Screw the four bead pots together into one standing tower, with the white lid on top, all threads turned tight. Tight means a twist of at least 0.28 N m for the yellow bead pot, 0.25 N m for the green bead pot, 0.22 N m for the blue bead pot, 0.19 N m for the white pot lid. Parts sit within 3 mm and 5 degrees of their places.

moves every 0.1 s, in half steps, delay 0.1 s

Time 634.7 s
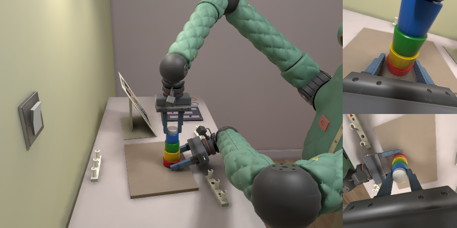C524 R504615467500600500401500485048e558515573 L501644467408537486485500599085e556585355

hold
hold
R502486500 L508492502
R502470500 L518482504e500492500
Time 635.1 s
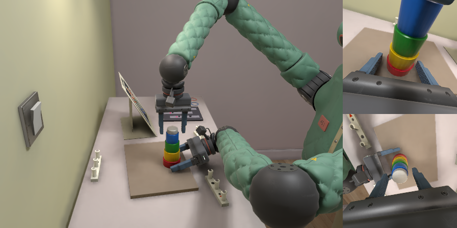C524 R504615467500600500401500486063e558515573 L501644467408537486485500599087e556585356

R502448500 L536462506e502480500
R504426501 L557440510500500500500e503472503
R503420503 L563432511e505454507
R502434502 L549438509e506436511
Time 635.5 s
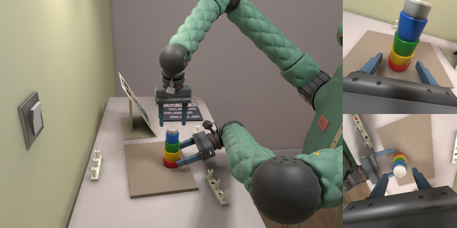C524 R504606467500600500401500486063e561512574 L508638468408537486485500599087e556581356

R500456500 L529456506e506440511
R500482500 L512480503e503474503
hold
L500498500
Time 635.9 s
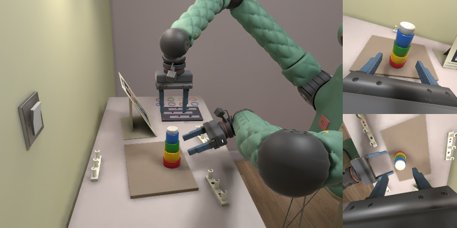C524 R504596467500600500401500485063e563509575 L515629469408537486485500599087e558569358

hold
hold
R503496503 L503496503
R503496503 L503496503
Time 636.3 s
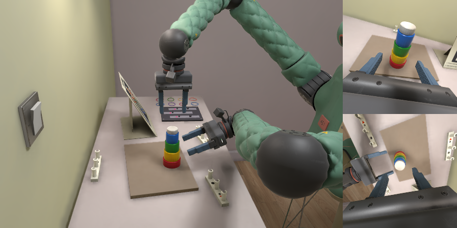C524 R504597467500600500401500486063e563509575 L515629469408537486485500599087e558569358

R503496503
hold
L502498502
hold
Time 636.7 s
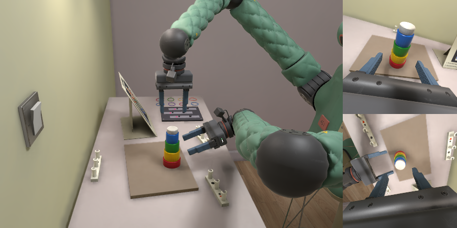C524 R504596468500600500401500486063e564509575 L515629469408537486485500599087e557569359

hold
hold
hold
hold
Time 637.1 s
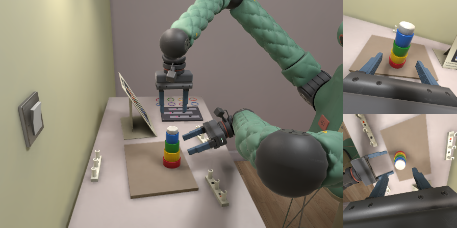C524 R504596468500600500401500486063e564509575 L515629470408537486485500599087e557569359

hold
hold
hold
hold
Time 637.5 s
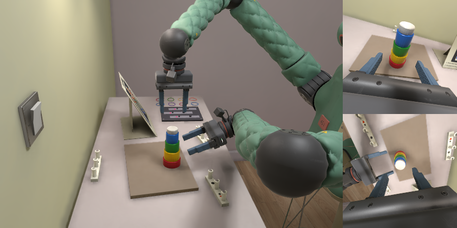C524 R504596468500600500401500486063e564509575 L515629470408537486485500599087e557569359

done
